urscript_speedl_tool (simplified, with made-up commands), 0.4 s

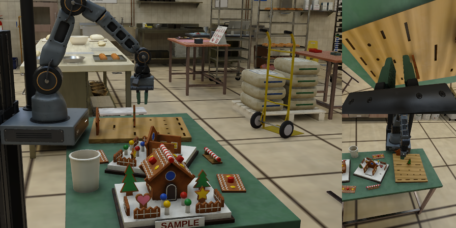R -114 397 1789, 1 100 -1, -100 1 -1, 18. Base. Camera 559, 0 25 97, 100 -1 0

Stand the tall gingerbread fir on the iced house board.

speedl(in_tool([-0.186, 0.080, 0.020, 0.01, 0.00, -0.21]), a=5)
rq_move(205)
set_base([0.000, 0.000, 0.000])
